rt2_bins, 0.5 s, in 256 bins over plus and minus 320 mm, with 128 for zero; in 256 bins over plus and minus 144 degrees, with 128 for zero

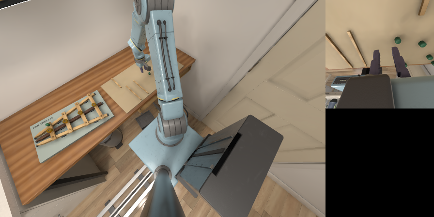R 496 -186 960, 1 0 -100, 11 -99 0, 25. Base. Camera -18 139 1546, 30 -32 -90, -72 -69 0

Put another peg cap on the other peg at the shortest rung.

0 125 113 120 128 128 126 165 128 128 128
